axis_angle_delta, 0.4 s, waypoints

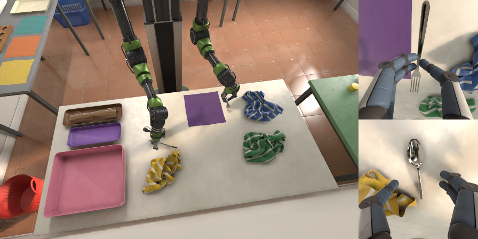R 637 -110 66, 0 0 -100, -92 39 0, 85, tips 0 -50 145, 12 52 147, -12 52 147. L 407 370 77, 5 -3 -100, 2 100 -3, 3, tips 0 10 144, 12 -10 146, -12 -10 146. Base. Camera 994 -20 1057, -44 4 -90, 13 99 -1

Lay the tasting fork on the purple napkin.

right position: 0.1 0.1 -0.3; gripper: 7.1; thumb: 0.0 0.7 -0.3; index: 0.0 -0.8 0.0; middle: 0.0 -0.8 0.0
left position: 0.0 0.0 0.0; gripper: 0.0; thumb: 0.0 -0.5 -0.2; index: 0.0 0.5 -0.2; middle: 0.0 0.5 -0.2
base: 0.0 0.0 0.0
